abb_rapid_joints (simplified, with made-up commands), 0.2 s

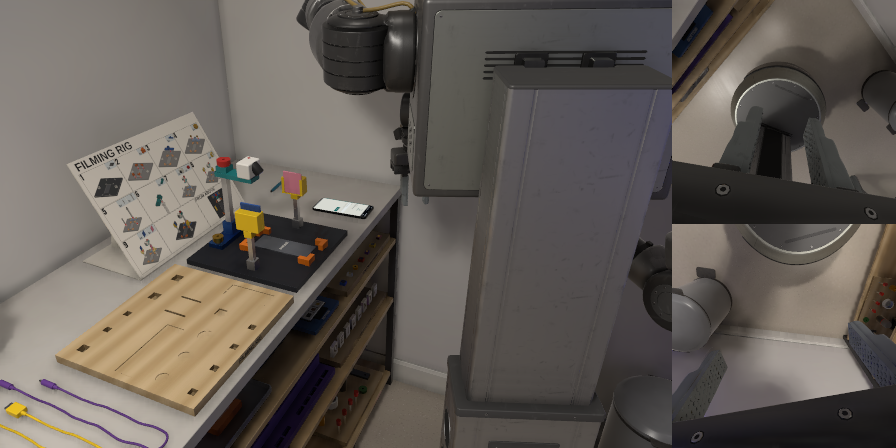R joints -15 5 -29 126 -13 -109 41, 260 -121 44, 4 0 -100, 0 100 0, 110. L joints 94 16 -122 123 -61 -12 24, 382 137 155, -2 -1 -100, 19 -98 1, 38. Torso joints 879. Base. Camera -750 232 703, 88 7 -48, 7 -100 -2
T_ROB_R: MoveAbsJ [-15.0,4.8,-29.1,126.1,-12.8,-109.4,41.3], v10, fine, tool0;
T_ROB_R: g_MoveTo 110.0;
T_ROB_L: MoveAbsJ [94.0,15.7,-122.0,122.6,-60.5,-11.7,23.6], v10, fine, tool0;
T_ROB_L: g_MoveTo 38.2;
Set_torso [879.0];
Set_base [0.0,0.0,0.0];

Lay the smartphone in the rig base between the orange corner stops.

T_ROB_R: MoveAbsJ [-15.0,4.8,-29.1,126.2,-12.8,-109.4,41.3], v10, fine, tool0;
T_ROB_L: MoveAbsJ [92.9,21.7,-122.3,114.8,-58.9,-8.1,20.3], v300, fine, tool0;
T_ROB_L: g_MoveTo 71.0;
